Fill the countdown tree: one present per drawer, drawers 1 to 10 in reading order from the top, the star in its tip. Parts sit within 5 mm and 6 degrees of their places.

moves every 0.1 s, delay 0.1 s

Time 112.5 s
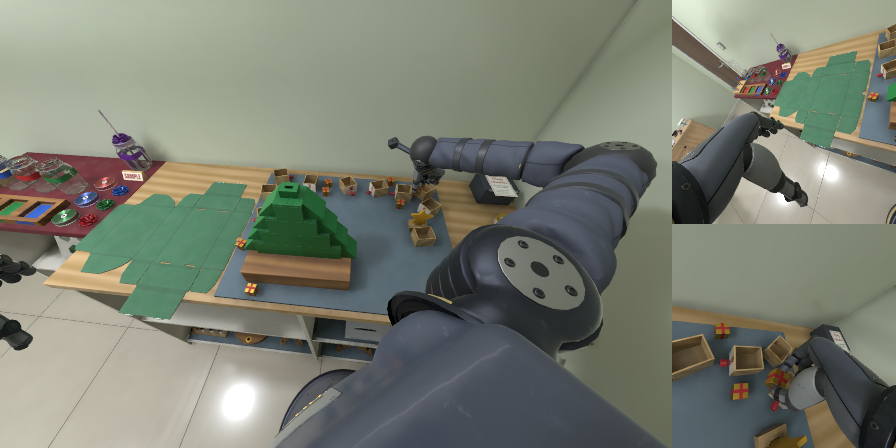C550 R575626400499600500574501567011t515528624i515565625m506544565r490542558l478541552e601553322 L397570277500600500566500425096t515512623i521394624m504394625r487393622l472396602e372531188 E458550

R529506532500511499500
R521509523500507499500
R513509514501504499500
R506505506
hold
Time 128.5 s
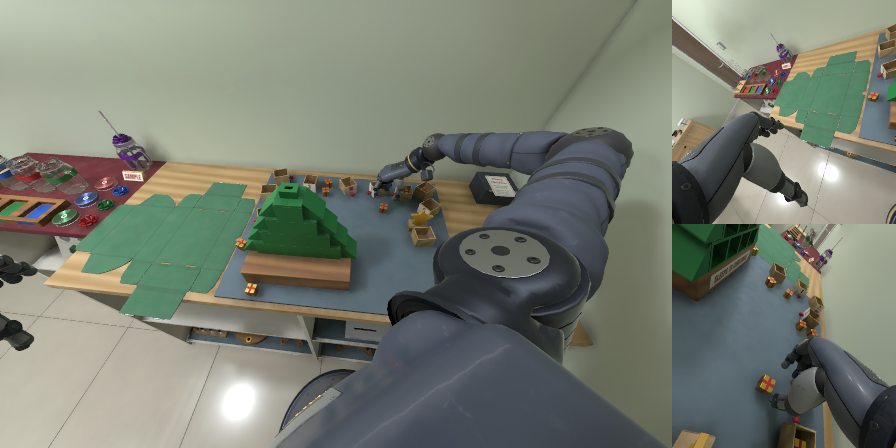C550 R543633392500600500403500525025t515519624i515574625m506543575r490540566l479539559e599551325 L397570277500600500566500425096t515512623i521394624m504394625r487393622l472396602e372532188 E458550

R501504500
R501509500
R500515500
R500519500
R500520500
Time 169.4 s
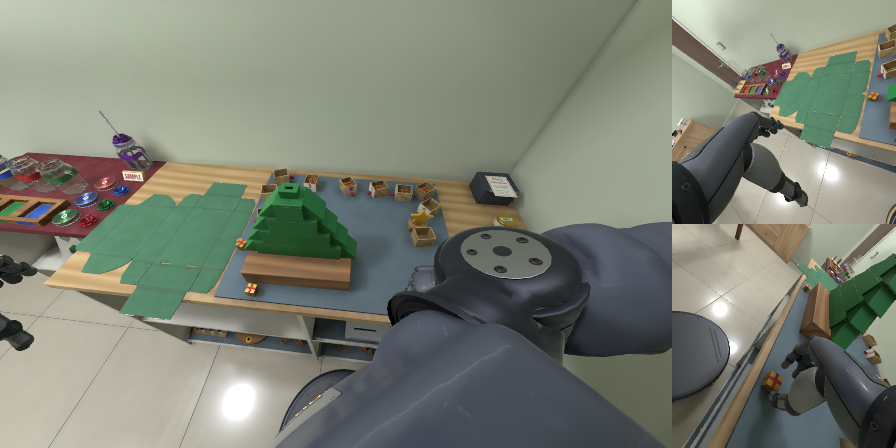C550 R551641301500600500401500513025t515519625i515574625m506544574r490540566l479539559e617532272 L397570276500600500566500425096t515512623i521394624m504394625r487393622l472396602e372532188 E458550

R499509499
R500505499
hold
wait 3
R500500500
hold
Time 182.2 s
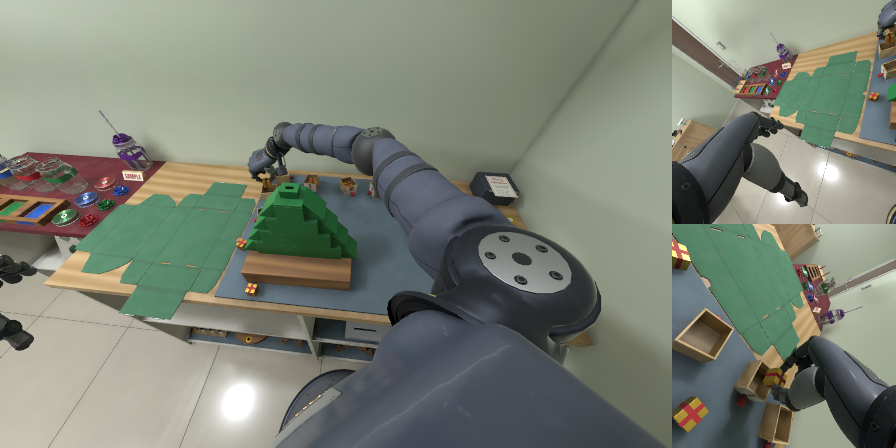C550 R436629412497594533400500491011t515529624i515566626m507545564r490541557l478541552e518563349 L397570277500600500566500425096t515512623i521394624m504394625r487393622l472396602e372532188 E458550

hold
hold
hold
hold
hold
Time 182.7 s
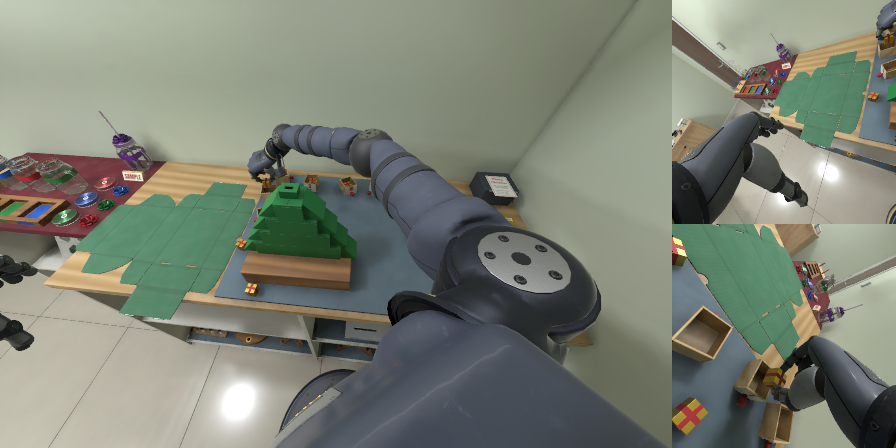C550 R436630412497594534400500491011t515529624i515566626m507545564r490541557l478541552e518564349 L397570277500600500566500425096t515512623i521394624m504394625r487393622l472396602e372532188 E458550

R500502499500501500500t501509498i501491497r500501500
R499506499t501515496i502485495
R498510499500502500500t502519494i503481493r500501499l500501499
R497512499500502500500i503482494m500500499
R498512499500502500500
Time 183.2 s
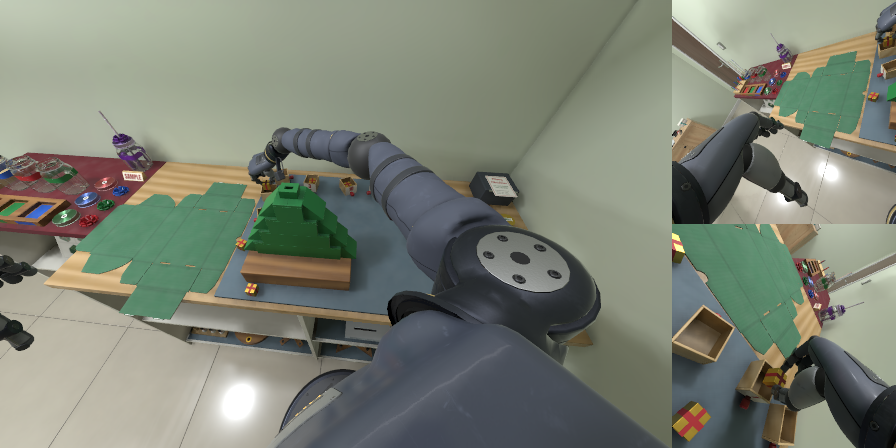C550 R435633411498594534400500493011t515529624i516565625m507545564r490542557l478541552e517565349 L397570277500600500566500425096t515512623i521394624m504394625r487393622l472396602e372532188 E458550

R499509500r500501499
R500506500m500500499
R500503499
R500501499500501500500
hold
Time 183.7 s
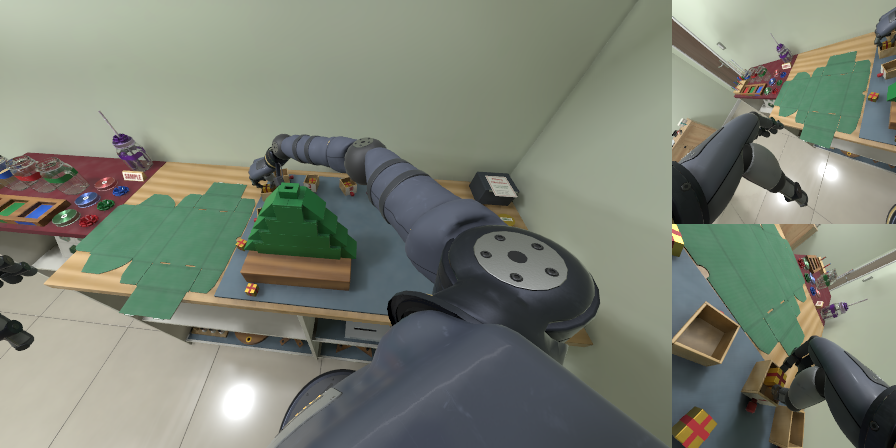C550 R435637411498594534400500495010t515529624i516565625m507545563r490543556l478542551e515567348 L397570277500600500566500425096t515512623i521394624m504394625r487393622l472396602e372532188 E458550

hold
Rt499498499i500501499l500500499
Rt497487500i498504499
Rt497484500
R500500500t498484500i499505500
Rt499490500i502507501
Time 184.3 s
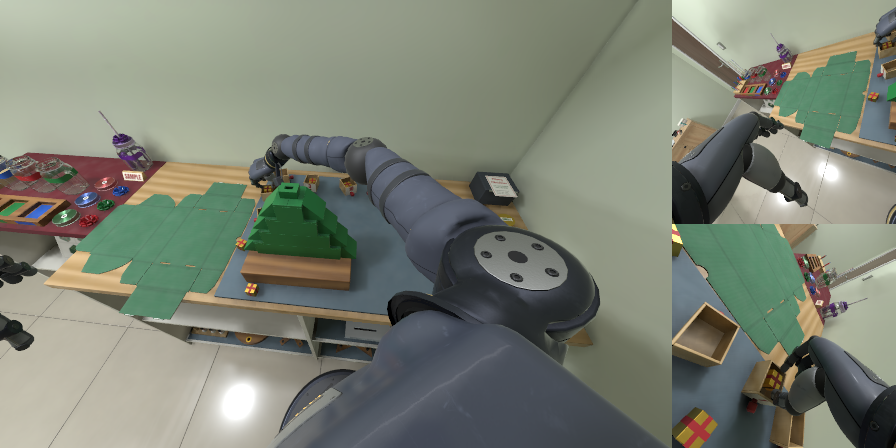C550 R435637411498594534400500496025t513517624i515568624m507545563r490543556l478542551e516567348 L397570277500600500566500425096t515512623i521394624m504394625r487393622l472396602e372532188 E458550

Rt499498500i502507501
Ri502507501
Rt500503500i503507500
hold
Ri503503500
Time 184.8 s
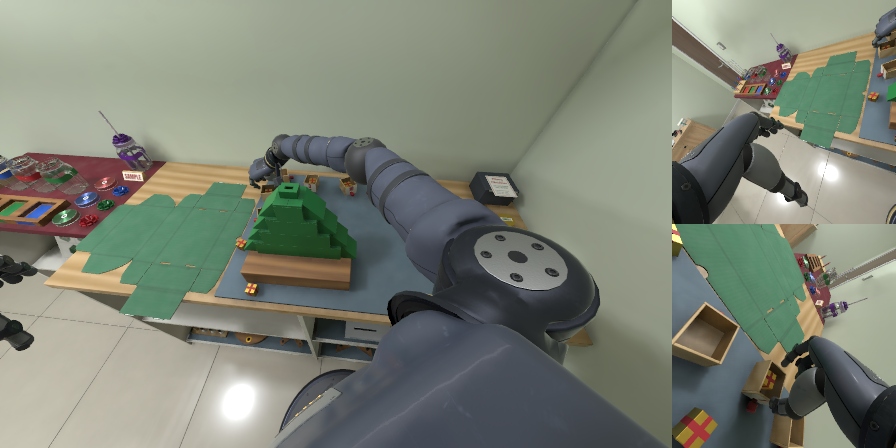C550 R435637411498594534400500496034t512513624i518579625m507545563r490543556l478542551e516567348 L397570277500600500566500425096t515512623i521394624m504394625r487393622l472396602e372532188 E458550

hold
Ri502500500
R500499500t503505500i495497500m500499511r500497510l501497509
R500496500
R501492499t502505500i495496500
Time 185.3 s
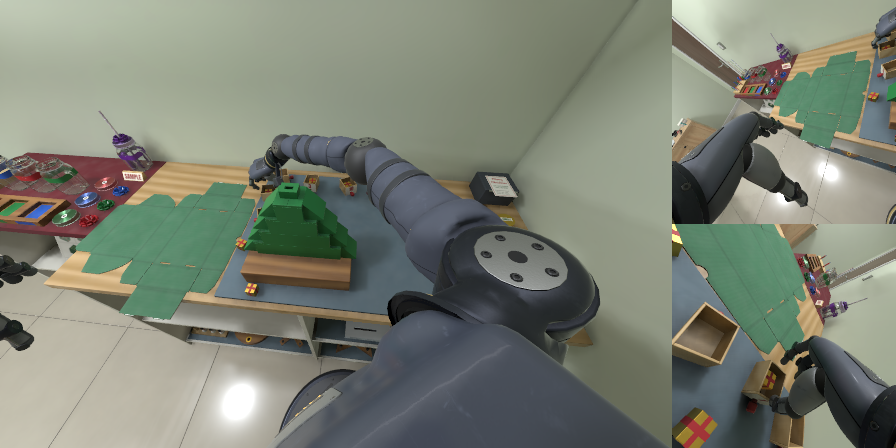C550 R435636411498594534400500496031t513516624i518579625m507544568r490541561l478540555e515567348 L397570277500600500566500425096t515512623i521394624m504394625r487393622l472396602e372532188 E458550

R507486497497502500500i499496500
R514481494494504500500t500503500i500496500
R526483488489507500500t500501500i500498500e532479509
R535489483485510500500t501505500i501495500
R539499481483511501500t500499500i500500501
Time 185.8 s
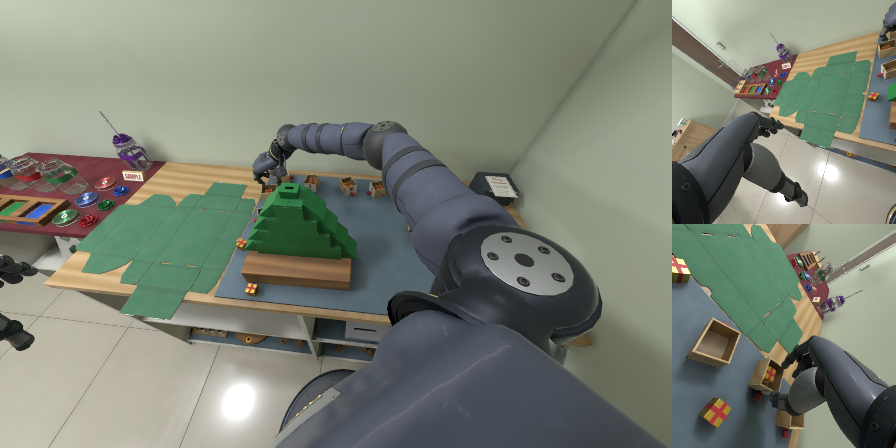C550 R443629407501597523400500504024t515520624i515574625m507544574r490540566l478539560e525561351 L397571277500600500566500425096t515512623i521394624m504394625r487393622l472396602e372532188 E458550

R537507482484510502500i500501500
R528510486487507501500
R517509491492505501500
R507506495
R502502499499501500500
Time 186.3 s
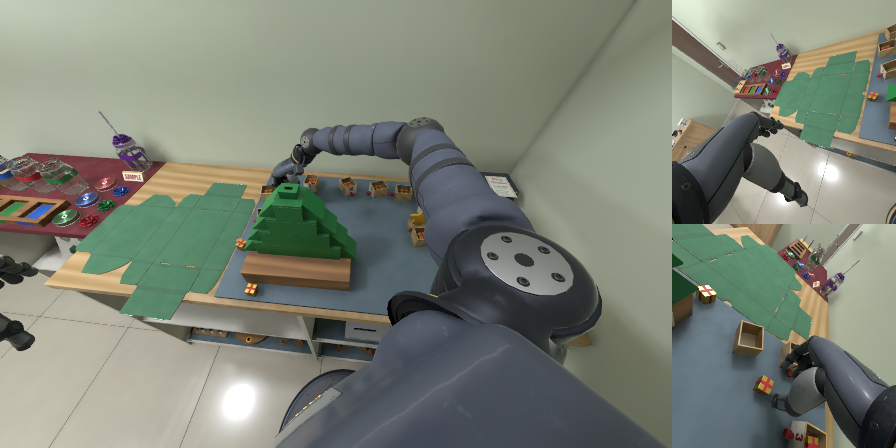C550 R458633398500600501402499518025t515519624i515574625m507544574r490540566l478539560e543560352 L397571277500600500566500425096t515512623i521394624m504394625r487393622l472396602e372532188 E458550

hold
hold
hold
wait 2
R500504500
R500509500500499500500
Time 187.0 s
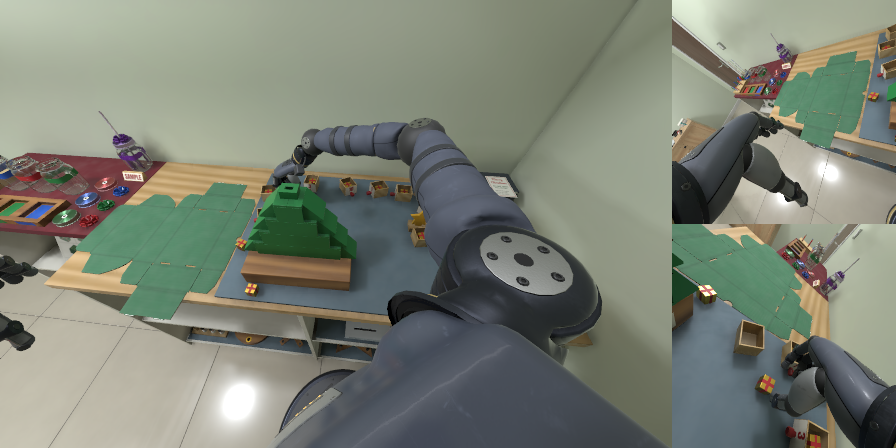C550 R458633398500600500402500519025t515519624i515575625m507544574r490540566l478539560e543560352 L397571277500600500566500425096t515512623i521394624m504394625r487393622l472396602e372532188 E458550

R500516500
R500520500e493510500
R500520500e494508499
R501516500
R501510499
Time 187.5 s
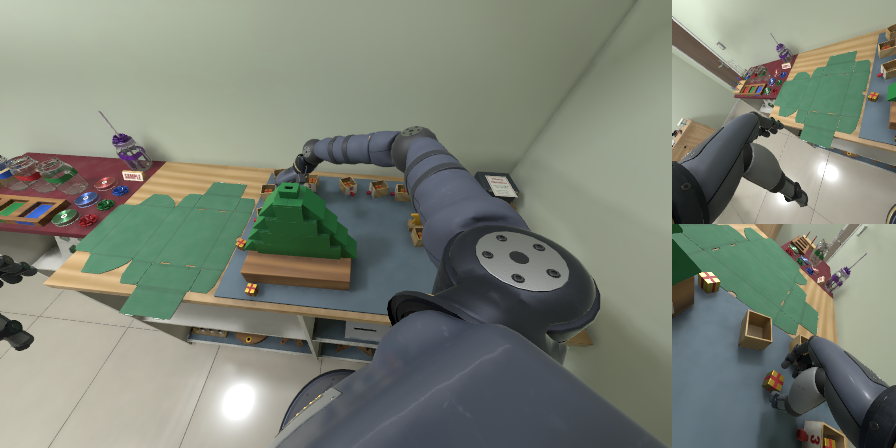C550 R458642398500600500402500518025t515519624i515575625m507544574r490540566l478539560e540564351 L397570277500600500566500425096t515512623i521394624m504394625r487393622l472396602e372532188 E458550

R500505500500500500500
hold
hold
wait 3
Rt500508500i499492500
Rt500511500i500489500
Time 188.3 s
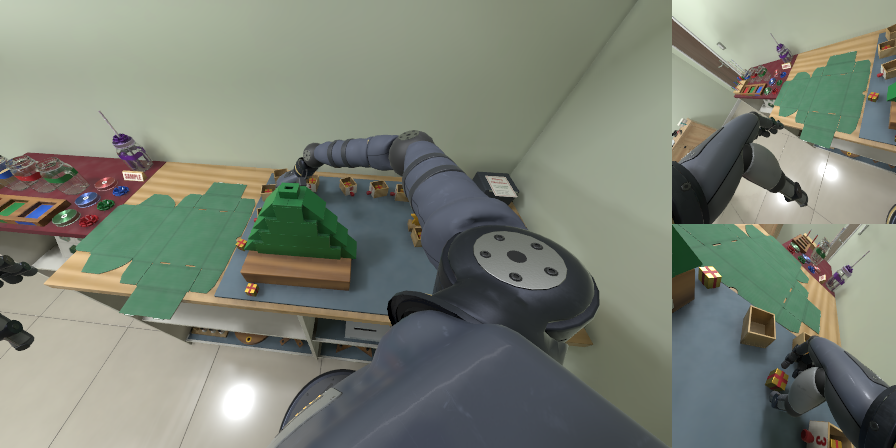C550 R458644398500600500402500518025t515519624i515574625m507544574r490540566l478539560e539566351 L397570277500600500566500425096t515512623i521394624m504394625r487393622l472396602e372532188 E458550

Rt500511500i500489500
Rt500501500i500498500
Rt501503499i501495499m500500498r500500498l501501498
Rt501505498i501494498m500500497r500500497
R500498500t501507498i501493498l501500497
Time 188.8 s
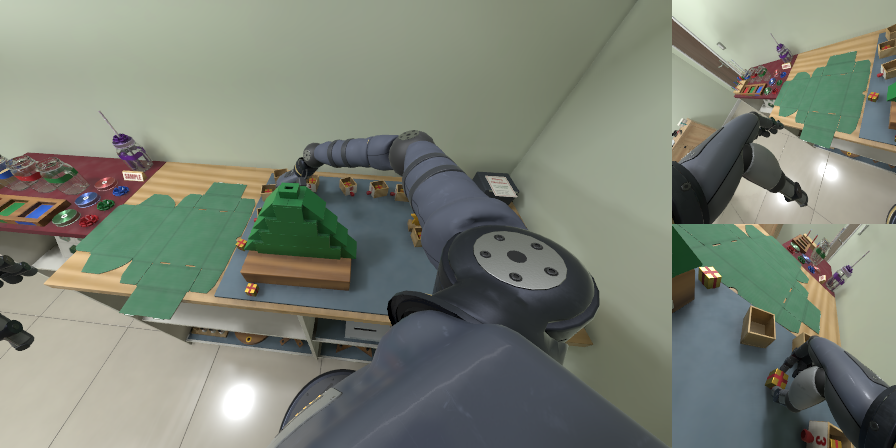C550 R458644398500600500402500518012t515527624i515565625m507544572r490540564l479540558e539565351 L397570277500600500566500425096t515512623i521394624m504394625r487393622l472396602e372532188 E458550

R500494500m500500497r500500497l500500498
R498487498500498500500t500507499m500500497r500500497l500500498
R495478495500496500500m500500497l500500498
R488469489500491500500m500500497r500500497l501501498
R478465481499485500500
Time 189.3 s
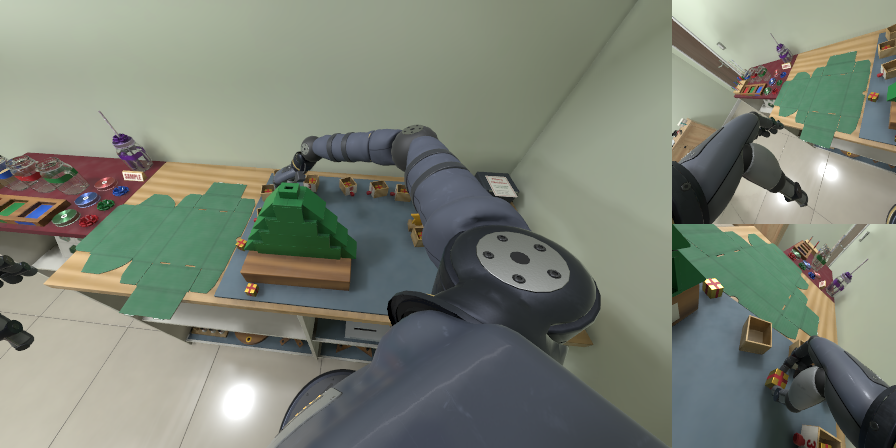C550 R456637397500600500401500513012t515528624i515565625m507544568r490540561l479540555e540563351 L397570277500600500566500425096t515512623i521394624m504394625r487393622l472396602e372532188 E458550

R471472474499480499500m500500497r500501498l500501498e479490501
R467486471500477499500e471497499
R470499474500479500500e471505497
R478507481499485500500r500501499
R488507490500491500500
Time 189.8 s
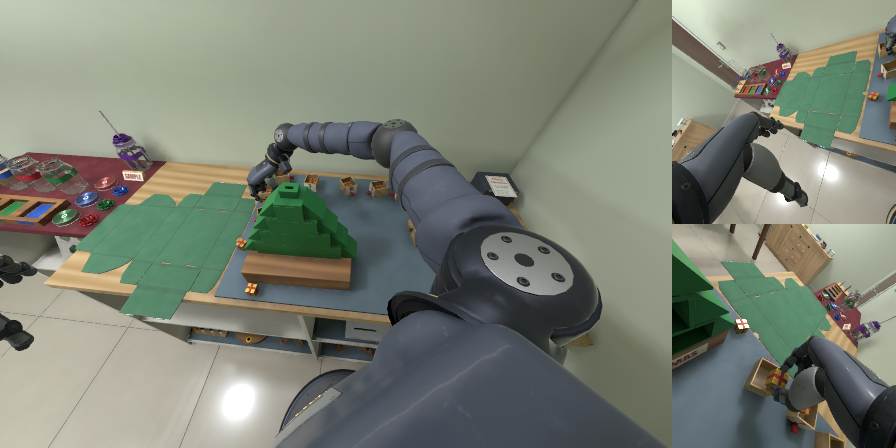C550 R441628384500600500403500477012t515528624i515565625m507544565r490541558l478541553e529560352 L397570277500600500566500425096t515512623i521394624m504394625r487393622l472396602e372532188 E458550

R496504496
hold
hold
hold
hold
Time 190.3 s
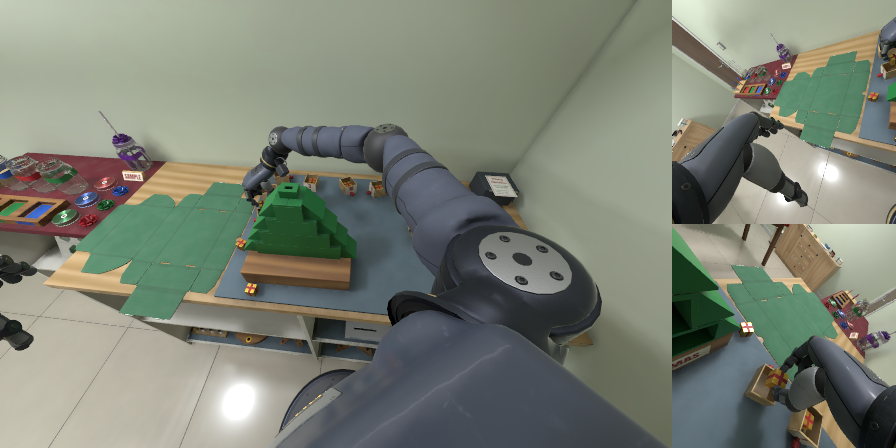C550 R439629382500600500404500472011t515528624i515565625m507544565r490542558l479541553e525562351 L397570277500600500566500425096t515512623i521394624m504394625r487393622l472396602e372532188 E458550

hold
hold
R500502500500501500500t501511497i501489497
R500505500500502500500t502518495i503483495r500501499
R500509499500503500500i503482494m500501499l500501499
R500512499500504501500t502518494i503482494r500501498
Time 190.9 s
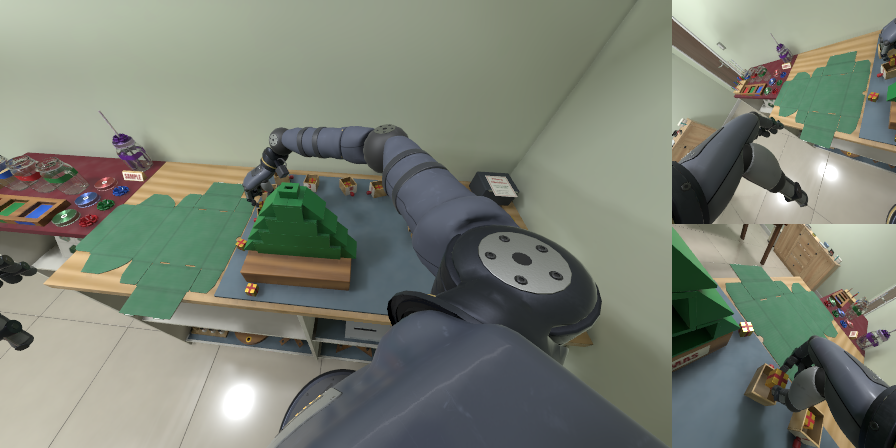C550 R439631382500600500404500474010t515529624i516564625m507544565r490542558l478541553e525563351 L397570277500600500566500425096t515512623i521394624m504394625r487393622l472396602e372532188 E458550

R500512500500504501500m500501498l500501499
R500510500500503500500l500500499
R500506500
R500503500500501500500
hold
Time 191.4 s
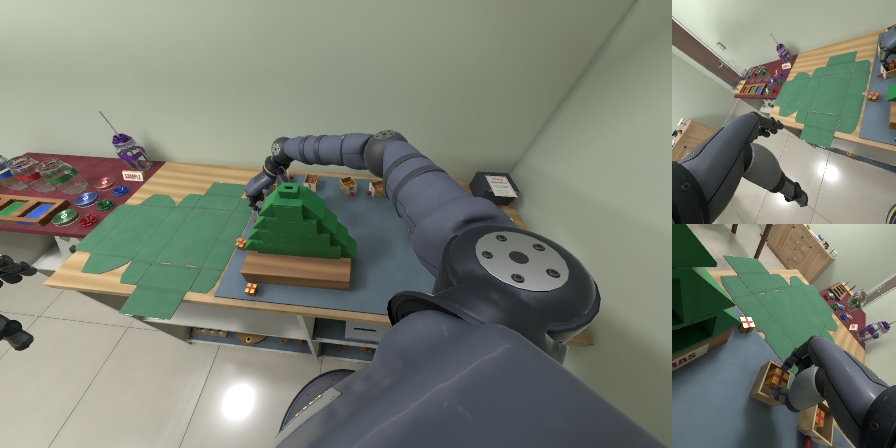C550 R439636382500600500402500479011t515529624i515564625m507545563r490543556l478542551e526565350 L397570277500600500566500425096t515512623i521394624m504394625r487393622l472396602e372532188 E458550

hold
hold
Rt497488500i499504500
Rt497485501
Rt497484500
Rt498485500i500504500
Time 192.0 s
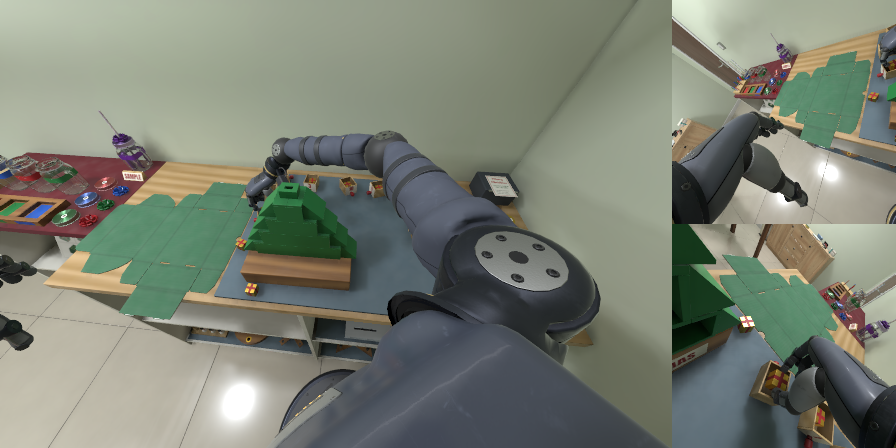C550 R439636382500600500402500479023t513519624i515567625m507545563r490543556l478542551e526565350 L397570277500600500566500425096t515512623i521394624m504394625r487393622l472396602e372532188 E458550

Rt499495500i502505500
Rt500501500i502505500
Ri502506500
Ri502506500
Ri503506500
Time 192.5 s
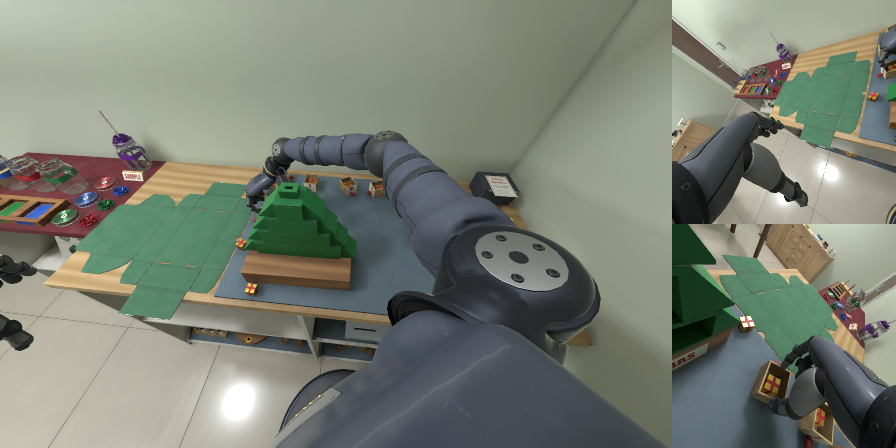C550 R439636382500600500402500479032t512512624i517573625m507545563r490543556l478542551e526565350 L397570277500600500566500425096t515512623i521394624m504394625r487393622l472396602e372532188 E458550

Rt500501500i503505500
Ri503503500
hold
R500499500t503505500i495497500m499498512r500497510l501497509
R500495500
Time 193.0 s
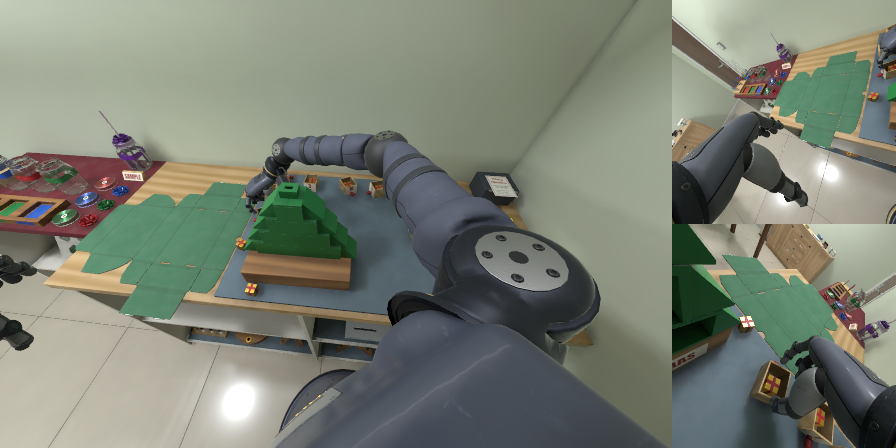C550 R439636382500600500402500479034t512514624i521580625m507545563r490543556l478542551e526565350 L397570277500600500566500425096t515512623i521394624m504394625r487393622l472396602e372532188 E458550

R500489499500498500500i495496500
R500478494499493500500t501502500i498496500
R501468488498487499500t501504500i500496500m500501500l500501500e499485502
R501460481498478499500t500501500i500498500e492481502
R500456475497471498500t501505500i501494500m500500499e485482499
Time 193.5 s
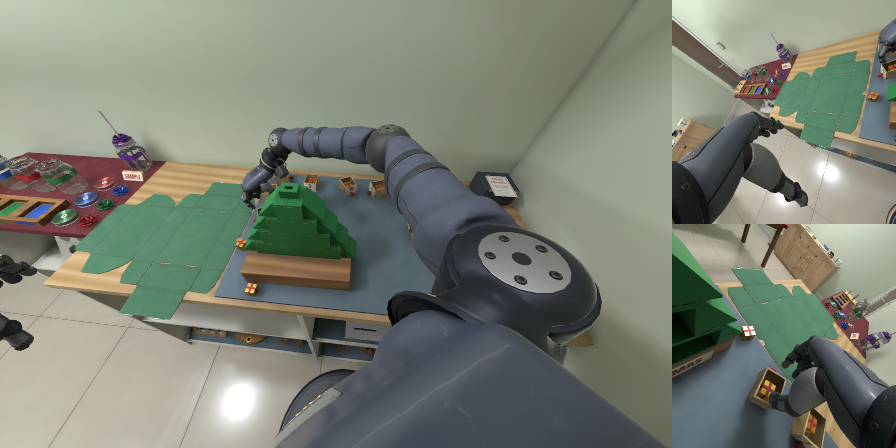C550 R439627379500600498405500469025t515519624i515575625m506543574r490540566l479539560e526561351 L397570277500600500566500425096t515512623i521394624m504394625r487393622l472396602e372532188 E458550

R500458471496468497500t500499500i500500501m500500501e479484497
R500463469496466497500i500501500m500500501e475485495
R500468468497465497500
R499473467497465496500
R499479466498465495500
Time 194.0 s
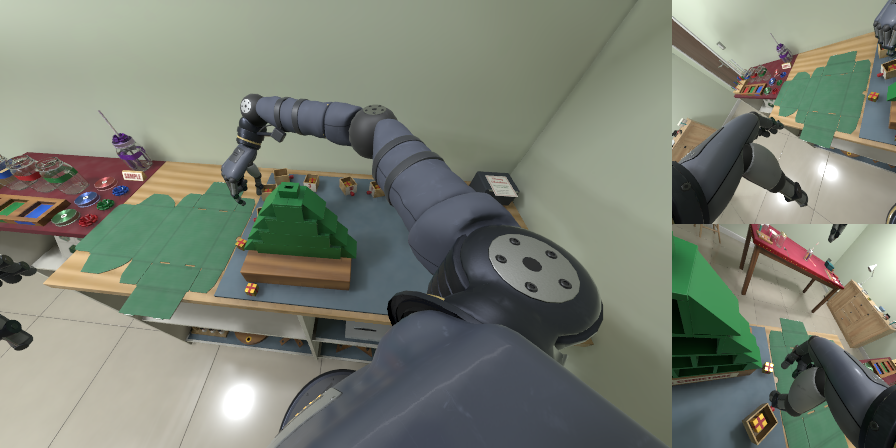C550 R439605362507600495444500417024t515520624i515574625m506544575r490540566l479539559e512551349 L397570277500600500566500425096t515512623i521394624m504394625r487393622l472396602e372531188 E458550

R500484465498465495500
R500490465499466495500e470492488
R500495466499466495500e471493487
R500501466500466495500e474496486
R500507465501466495500
